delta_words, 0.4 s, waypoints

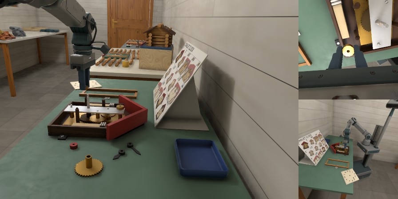R -232 254 811, -1 100 0, -16 0 -99, 24. Base. Camera 1186, 2 35 94, 100 -5 0

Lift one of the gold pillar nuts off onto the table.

R right 17 down 36 away 51 cw 50 close 24
